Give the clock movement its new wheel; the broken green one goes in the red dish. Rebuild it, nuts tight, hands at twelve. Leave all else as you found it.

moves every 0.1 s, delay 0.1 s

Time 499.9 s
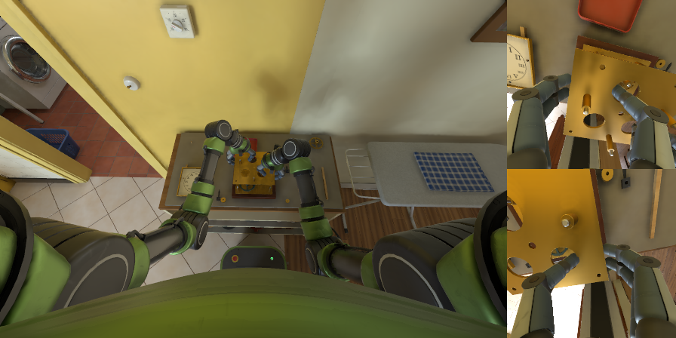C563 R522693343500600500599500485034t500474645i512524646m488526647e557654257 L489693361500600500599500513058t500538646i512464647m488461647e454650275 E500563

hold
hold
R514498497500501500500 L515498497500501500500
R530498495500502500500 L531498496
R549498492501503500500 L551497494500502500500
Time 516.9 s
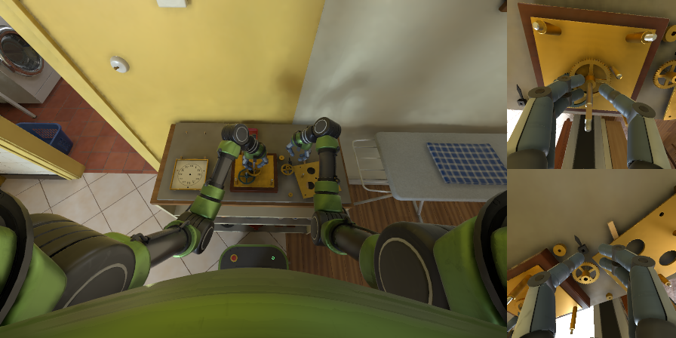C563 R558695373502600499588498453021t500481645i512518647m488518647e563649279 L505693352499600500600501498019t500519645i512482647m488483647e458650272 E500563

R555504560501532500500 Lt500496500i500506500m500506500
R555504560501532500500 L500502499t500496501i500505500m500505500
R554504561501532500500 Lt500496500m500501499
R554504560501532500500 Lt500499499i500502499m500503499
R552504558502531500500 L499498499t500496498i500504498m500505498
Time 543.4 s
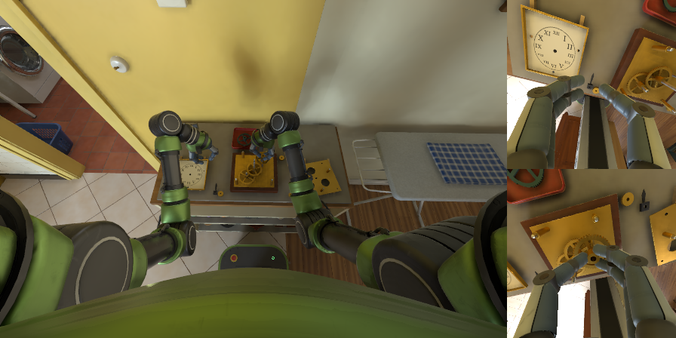C563 R513679359503600499599497483007t500487645i512511646m488512646e551649276 L455669348500600500598500518021t500520645i512482646m488482647e446652268 E500563

hold
L502499499
hold
hold
hold
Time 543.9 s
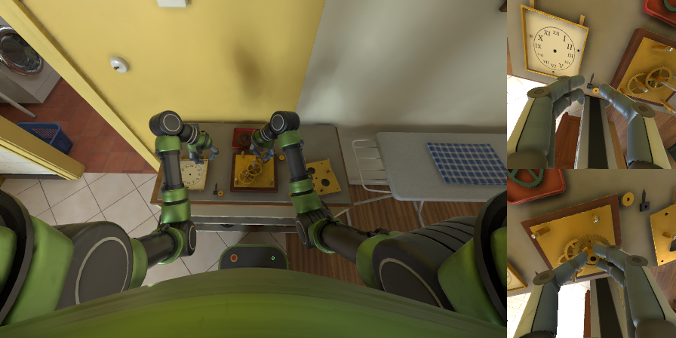C563 R513679359503600500599497483007t500487645i512511646m488512646e551649276 L455669348500600500598500518021t500520645i512482646m488482647e446652268 E500563

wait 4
R501503498500500499500
R501507496
R501512496
R501516497
R501523498
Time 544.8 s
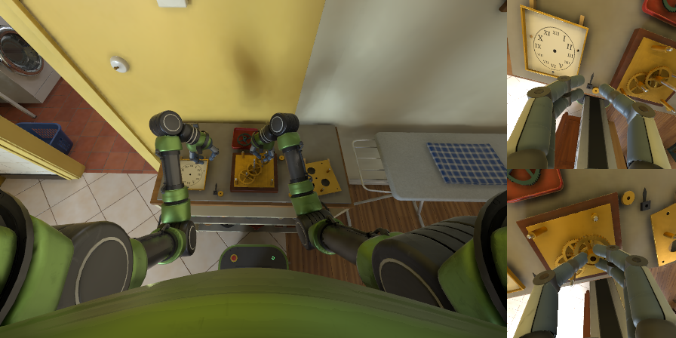C563 R513682358504600499599496483007t500487645i512511646m488512646e551650275 L455669348500600500598500518021t500520645i512482646m488482647e446652268 E500563

R501528498
R501527499
R501522499
R500514499
hold
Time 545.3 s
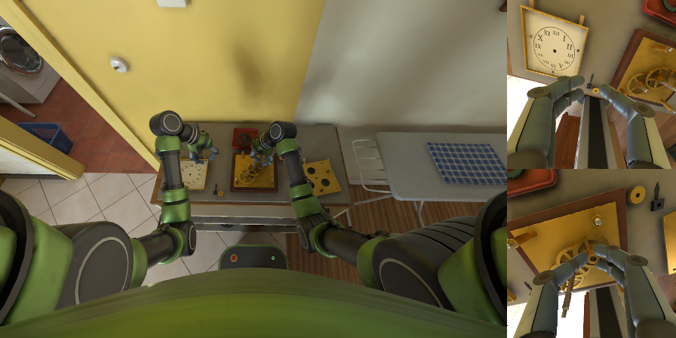C563 R513692358504600499599496483007t500487645i512510646m488511646e552650273 L455669348500600500598500518021t500520645i512482646m488482647e446652268 E500563

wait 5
R501500498
hold
Ri500494498m500495499
hold
hold
R500501499t500504499i500497499m500497499
Rt500499500i500499500m500500499
R500500499t500498500i500501500m500502500
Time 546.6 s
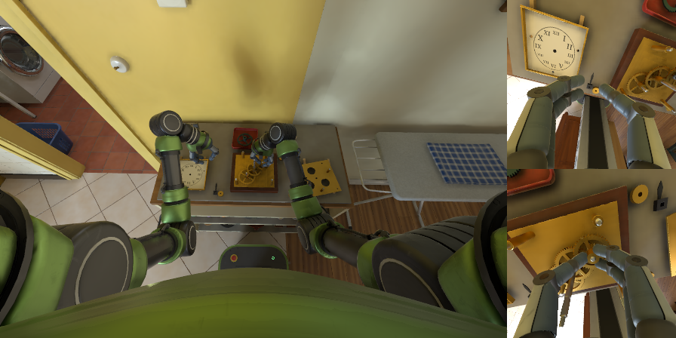C563 R513693358504600499599496483008t500486645i512511646m488512646e552650273 L455669348500600500598500518021t500520645i512482646m488482647e446652268 E500563

R500499499t500497500i500503500m500503500
R500498499t500497500i500504500m500504500
Rt500497500i500504500m500504500
Ri500504500
Rt500498500i500503500m500502500
Ri500503500m500502500
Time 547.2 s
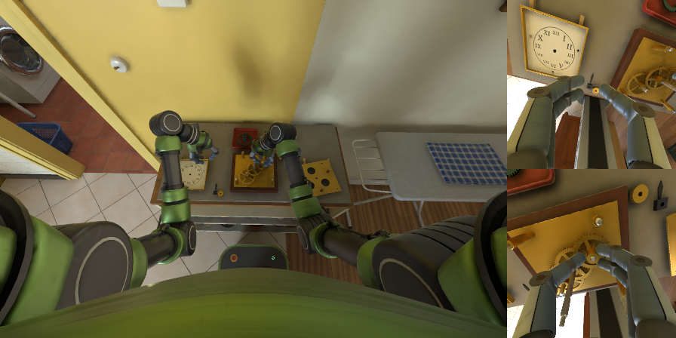C563 R513693358504600499599496483017t500482645i512516646m488516646e552650273 L455669348500600500598500518021t500520645i512482646m488482647e446652268 E500563

hold
Rt500499500
hold
R501497499 L500498499
R501492499e500492502 L500492499e500492500
R501483499e500483502 L500483499e500483500
R500473499e499475502 L500473499e500475501
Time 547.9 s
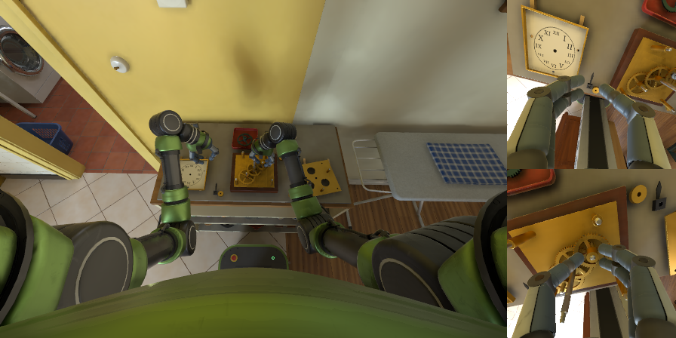C563 R513692358504600499599496483021t500480645i512518647m488518646e552650273 L455669348500600500598500518021t500520645i512482646m488482647e446652268 E500563

R500466499e499471503 L500466499e500471503
R500465498e499470503 L501465499e500470503
R500467499e499470502 L501467499e500470502
R500469499e500470502 L501469499e500471501
R500471499e500471502 L500470499e500471501
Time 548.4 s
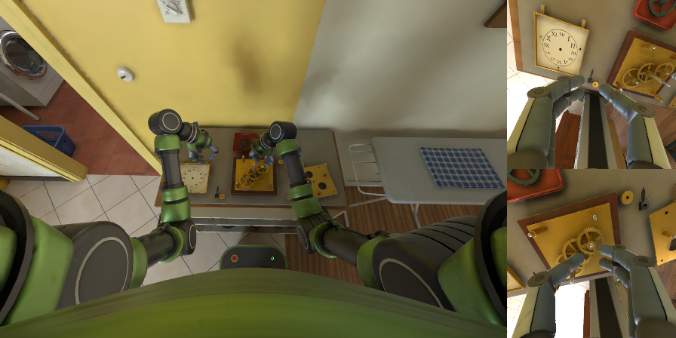C563 R513691358504600499599496483021t500480645i512518647m488518646e552650273 L455667348500600500598500518021t500520645i512482646m488482647e446652269 E500563

R501473499e500471502 L500473499e500472500
R501479499e500472501 L500479499e500473497
R501487499 L500487498
hold
hold
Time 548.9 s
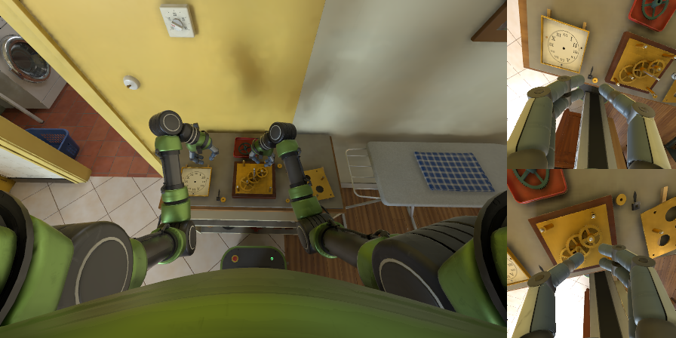C563 R513692358504600499599496483021t500480645i512518647m488518646e552651273 L455669348500600500598500518021t500520645i512482646m488482647e446652268 E500563

hold
R503499498t500499500i500501500m500502500 L503500500t500501500i500499501m500499500
R515503496500499500500t500490500i500510500m500510500 L516505500500499500500t500509500i500490501m500490500
R531508492500498500500t500485500i500515500m500515500 L532511499500498500500t500518500i500482500m500482500
R549513488500496501500t500488500 L551518499t500524500i500476500m500476500
R562517485500495501500i500507500 L565523499501497500500i500481500
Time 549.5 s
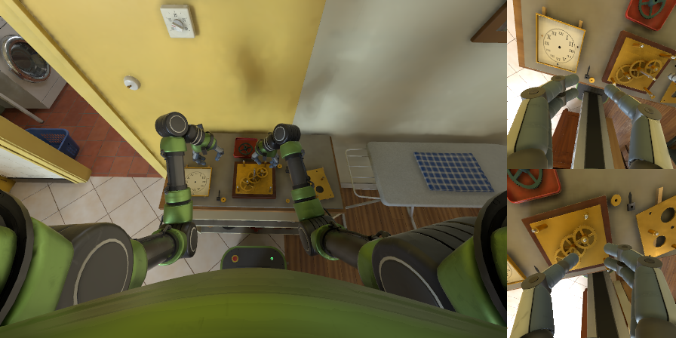C563 R521695356503600499599496485046t500468645i512531647m488530646e555651270 L463672348500600500598500520052t500536646i512466647m488466647e449652266 E500563

R570519484500494501500 L573526499501497500500m500489500
R573521483500494501500 L576528499501496500500
R574521483500494500500 L576529499500496500500
R574521483500494500500 L576529500500496499500t500501500
R574521483500494500500 L576529500501497499500
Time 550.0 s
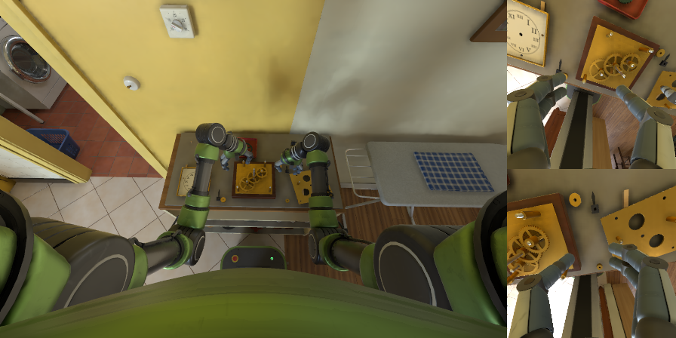C563 R549703350502600500600498493050t500466645i512533647m488533646e560653263 L492683349499600499597501524073t500546646i512455647m488455647e453652265 E500563

R573521483500494500500 L576528500501497499500
R573521483500494501500 L576528500501497499500
R573521482499494500500 L576528500501496499500
R573520483499494500500 L576528500501496499500
R570519483500494500500 L576529500501496499500
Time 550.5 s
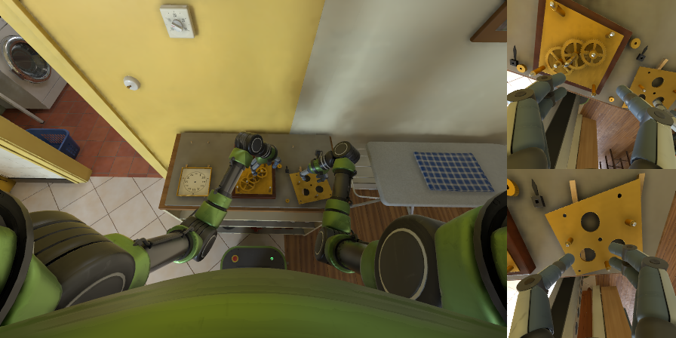C563 R578712344500600500600500502050t500466645i512533647m488533646e565653264 L522695350499600500596501529074t500546646i512455647m488455647e462650270 E500563

R560517485500495500500 L576529500500496499500
R548513488500496500500 L576529500
R530508492 L573531500501497499500
L568534499501497499500
L552535499501497499500
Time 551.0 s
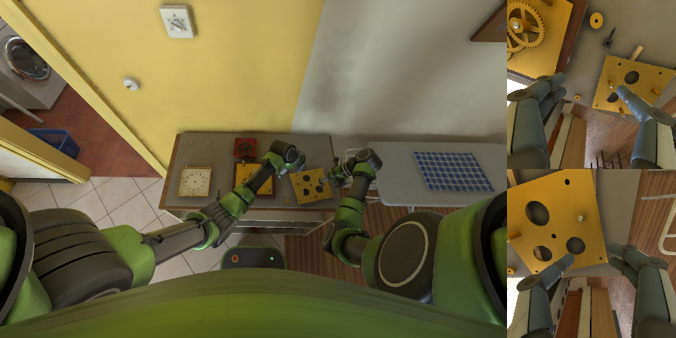C563 R596717340500600500600500507050t500466645i512533647m488533646e570651267 L551708350499600500594501533074t500546646i512455647m488455647e478643280 E500563

L535534499
L518524499
hold
hold
hold
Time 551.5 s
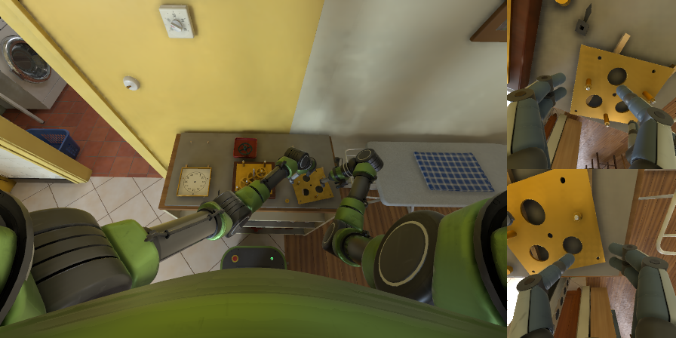C563 R596717340500600500600500507050t500466645i512533647m488533646e570651267 L560717350500600500594500535074t500546646i512455647m488455647e485638284 E500563

hold
R500499499
hold
hold
R499498499 L498499499
R498498500
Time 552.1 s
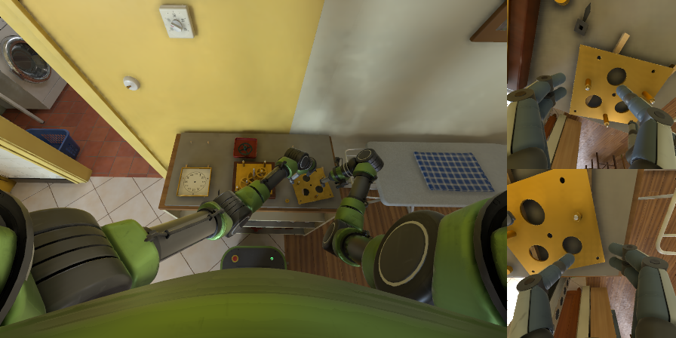C563 R597717340500600500600500507050t500466645i512533647m488533646e570651267 L560717350500600500594500535074t500546646i512455647m488455647e485638284 E500563

L498499499
hold
R499499499
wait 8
R498499499
hold
hold
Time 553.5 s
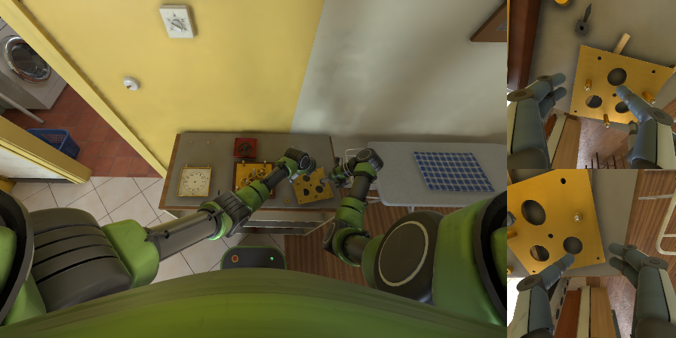C563 R596717340500600500600500507050t500466645i512533647m488533646e570651267 L560717350500600500594500535074t500546646i512455647m488455647e485638284 E500563

R500508498500499500500 L499508500
R500517498 L499517500
R501528498 L499527500
R500533499 L499532500
R500530499 L499529500
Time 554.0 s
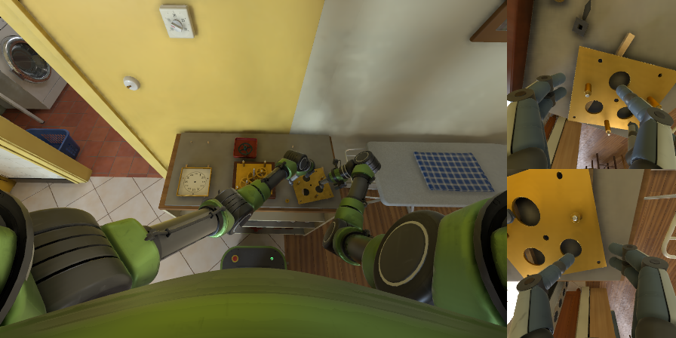C563 R597724340500600499600500507050t500466645i512533647m488533646e571651268 L560724351500600500594500535074t500546646i512455647m488455647e488635287 E500563

R499522499t500504500i500496500m500496500 L498523499t500496500i500504500m500504500
R499513499501499500500t500505500i500495500 L498513499t500495500
Rt500505500i500495500m500496500 Lt500495500i500504500m500505500
Rt500505500i500495500m500496500 Lt500495500i500505500m500505500
Rt500504500i500496500m500496500 Lt500496500i500505500m500505500
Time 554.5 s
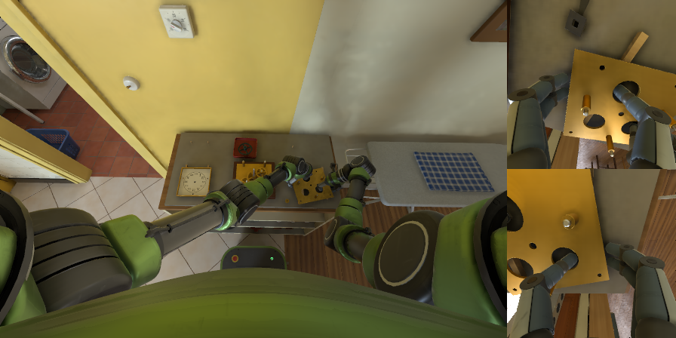C563 R597730340500600500600500508040t500471645i512528647m488529646e572651269 L560730351500600500594500535064t500541646i512459647m488460647e491631290 E500563

Rm500496500 Lt500499500i500501500m500501500
Rm500499500 Lt500494499i500503499m500504499
Rt500506498i500495499m500495499 Lt500488498i500507499m500509499
Rt500512496i500491497m500491498 Lt500486497i500509498m500512498
R498498499t500513496i500490497m500490498 L499497498t500487498i500508499
R499496499t500513496i500489497m500489497 L498495498t500485498i500510499m500515498
R499493499 L498493498t500487498i500509499m500514498
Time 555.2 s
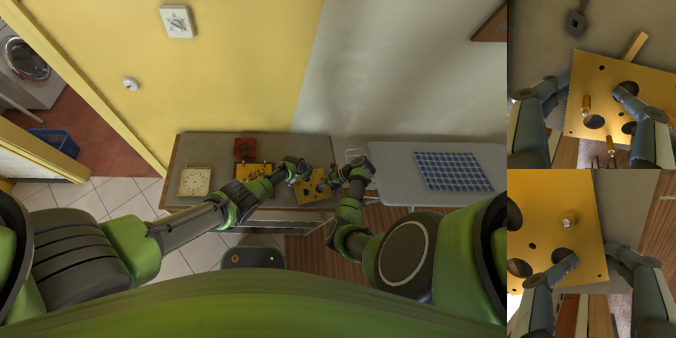C563 R596730340500600500600500508034t500475645i512524646m488527646e572651269 L560730350500600500594500535057t500537645i512464646m488461647e491632290 E500563

R499490499 L499490499t500488498i500508499m500513498
R499483499 L499483499t500489499i500507499m500511499
R499476499500501500500 L499476499t500490499i500506499m500510499
R499471499 L499470499t500491499
R499471499 L499471498
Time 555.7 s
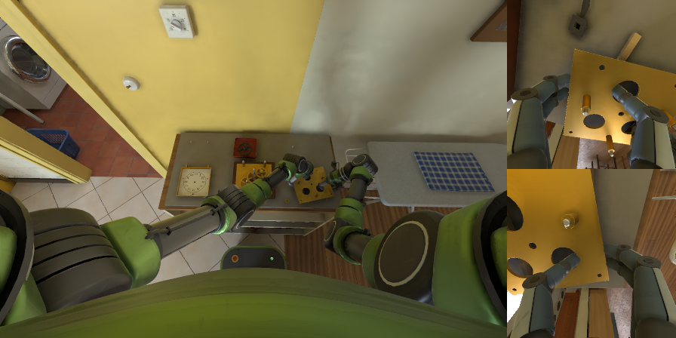C563 R596724340500600500600500508034t500475645i512524646m488527646e571651268 L560724350500600500594500534058t500537645i512464646m488461647e487635286 E500563

R499479499 L499478498
hold
R499494499 L499494499
hold
hold
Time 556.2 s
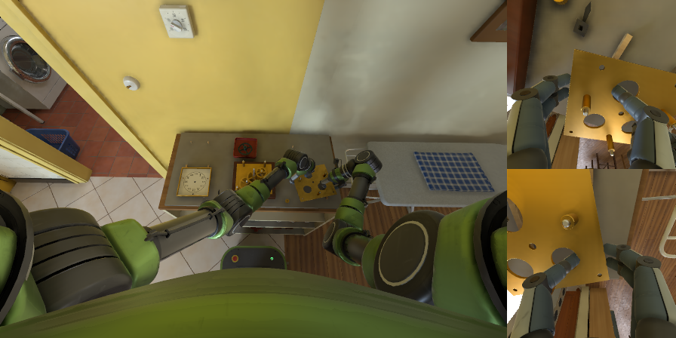C563 R596720340500600500600500508033t500475645i512524646m488527646e570651267 L560719350500600500594500535058t500538645i512464646m488461647e486637285 E500563

hold
R495482494500507500500 L499482502500506500500
R491465490500513500500 L497465506500513500500
R479450488500519500500 L488449511499518500500
R465444488500521500500 L476443513499520500500
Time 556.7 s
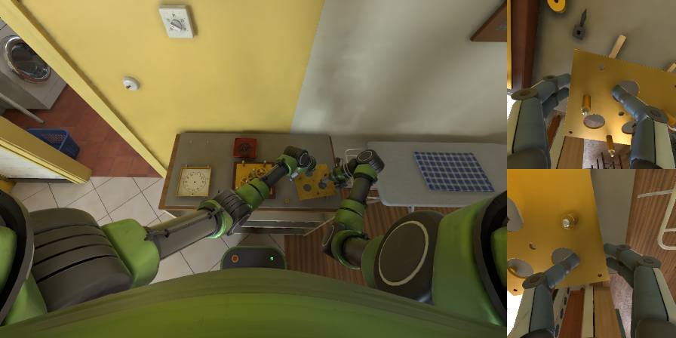C563 R594712338500600500600500497034t500475645i512524646m488527646e568653263 L559712352500600500597500525058t500537645i512464646m488461647e484637285 E500563

R448449492500518500500 L458449513499517500500
R435458497500513500500 L443458511500513500500
R427468501 L432469510
R423476504 L425476508
R422481506 L422482506499500500500
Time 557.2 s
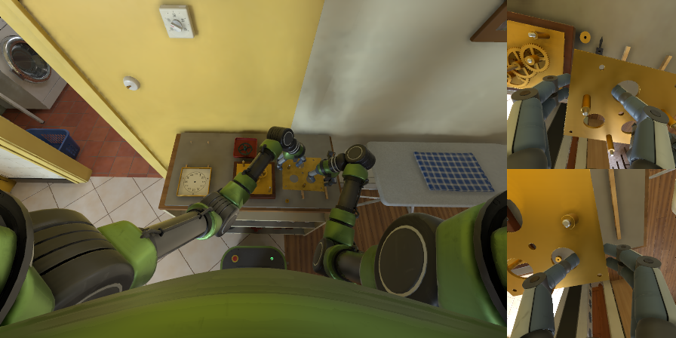C563 R571696337501600499598499481033t500475645i512524646m488527646e561654253 L539696357500600500600500508058t500537645i512464646m488461647e473643284 E500563

R422485507500499501500 L421485505499498500500
R423488507500498501500 L420489505
R423492508500497501500 L420492505500497501500
R423494508 L420495505500497501500t500490498i500507499m500512498
R425498508501498501500 L423498505500496501500
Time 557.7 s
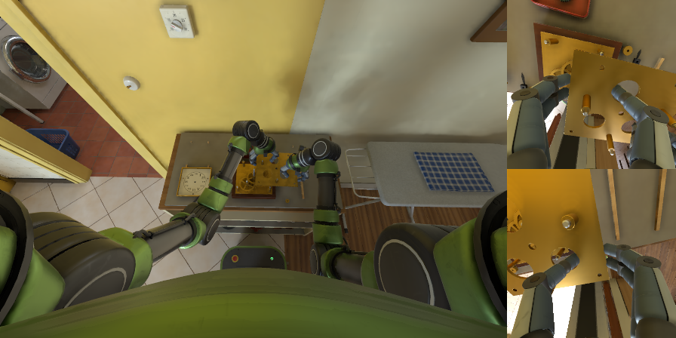C563 R541692341501600499599499483033t500475645i512524646m488527646e559654253 L508692360500600500600500510058t500538645i512464646m488461647e460648278 E500563

R436502506501498501500 L434503504
R450506504 L449506502
R470506502 L469505501
R485503500
L495500499
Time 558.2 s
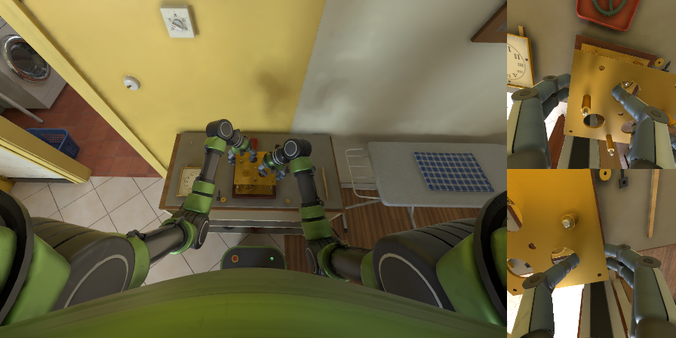C563 R522694343500600499599500485033t500475645i512524646m488527646e557654257 L489694361500600500599500512058t500538645i512464646m488461647e455650275 E500563

hold
hold
hold
R500498499
R501498499
hold
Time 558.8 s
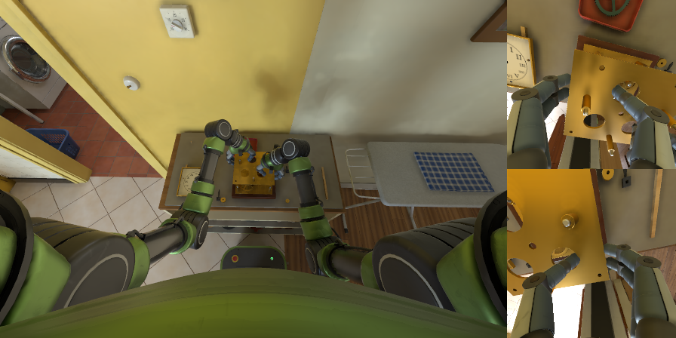C563 R522695343500600500599500485033t500475645i512524646m488527646e557654257 L489694361499600499599501512058t500538645i512464646m488461647e454650275 E500563

hold
R501498499 Lt500489499m500511499
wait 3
R500503499 L500503499
R501509499 L500509499
R501517499 L500517499
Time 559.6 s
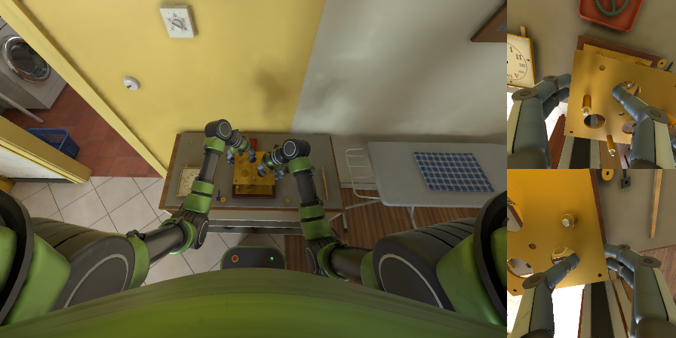C563 R522695343500600500599500485033t500475645i512524646m488527646e557654257 L489695361499600500599501512058t500538645i512464646m488462647e454650275 E500563

R501523499 L500522499
R500527499 L500526499
R500527499 L500526499
R500523498 L500522499
R500517498 L500517499
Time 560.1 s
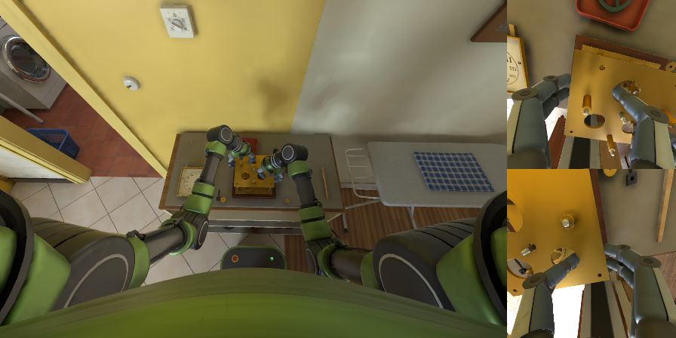C563 R522705343500600499599500485033t500475645i512524646m488527646e557654256 L489705361499600499599501512058t500538645i512464646m488462647e454650275 E500563

R500513498 L500513499t500490498i500505499m500509498
R500511498 L500511499
R500511499 L500510498
R500510499 L500509499t500489499m500510499
R500507499 L500506499t500488498i500507499m500511499
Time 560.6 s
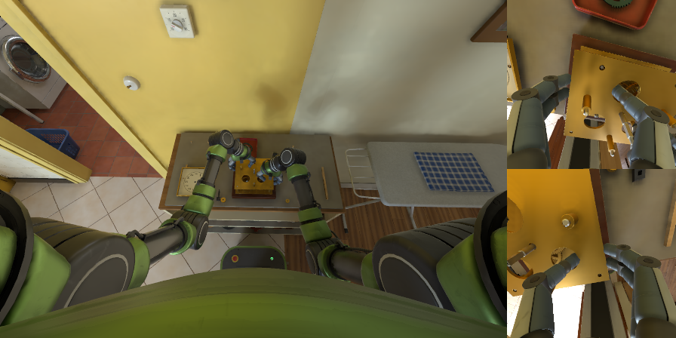C563 R522711343500600500599500485033t500475645i512524646m488527646e557654256 L489710361499600499599501512058t500538645i512464646m488461646e454650275 E500563

L500503499
hold
hold
Lt500490499
hold
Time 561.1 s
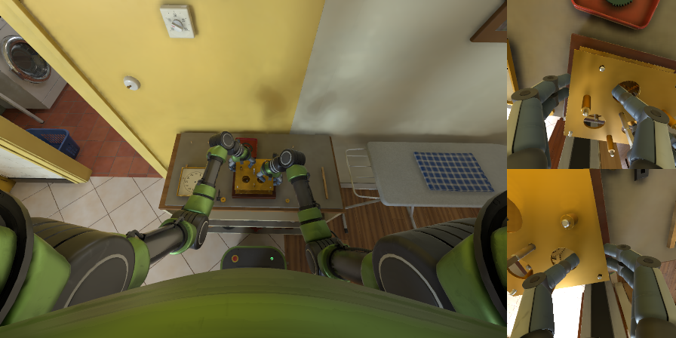C563 R522712343500600500599500485033t500475645i512524646m488527646e557654256 L489712362499600500599501512058t500538645i512464646m488461647e455650275 E500563

R500498499 L500498499i500506500m500510499
hold
hold
hold
R500498499 L500498499
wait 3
Rt500511497i500490497m500489497 Lt500491499i500506499
R500501499t500505499i500495499m500495499 L500500499t500496500i500503500m500505500
R500502499t500499500i500501500m500501500 L500501499t500501500i500499500m500499500
R500502499500499500500t500499500i500502500m500502500 Lt500501500i500498500m500498500
Rt500498500i500503500m500503500 Lt500503500i500497500m500497500
R500500499500500500500t500497500i500504500m500504500 L499500499t500504500i500496500m500496500
